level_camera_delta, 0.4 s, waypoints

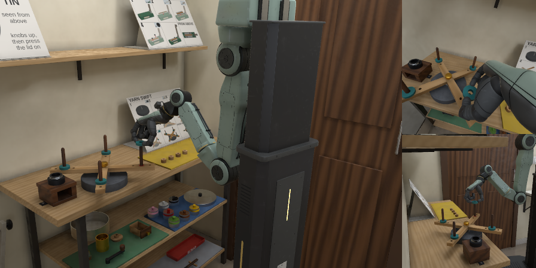R -241 517 1449, -29 91 -31, -73 0 68, 20, tips 23 29 129, 23 83 130, 8 53 81, -14 49 72. Base. Camera 1504, 1 30 95, 100 -2 0

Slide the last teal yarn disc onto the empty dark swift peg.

R500531500500500500497t500501499i501496499m500500500r500500500 B500500500
